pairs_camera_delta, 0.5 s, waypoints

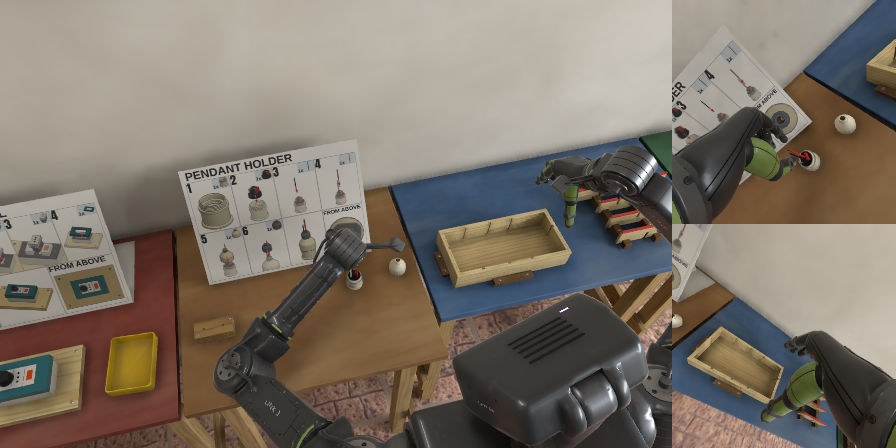R 447 -48 1070, 4 60 80, -22 -77 59, 96, tips 15 -12 123, 21 106 124, 4 106 125, -13 107 122, -28 104 102. L 42 75 1214, 7 58 81, 4 81 -58, 13, tips 15 -27 124, 15 -68 126, 7 -44 73, -10 -40 64, -21 -39 58. Base. Camera 1137, -4 -60 -80

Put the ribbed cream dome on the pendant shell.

L: position x=-2 y=-20 z=-27 grip=-4 thumb thumb_x=+0 thumb_y=-2 thumb_z=+0 index index_x=+0 index_y=+4 index_z=+0 middle middle_x=+0 middle_y=+0 middle_z=+2 ring ring_x=+0 ring_y=+0 ring_z=+1 little little_x=+0 little_y=+0 little_z=+0 | base forward=+0 left=+0 turn_left=+0.0
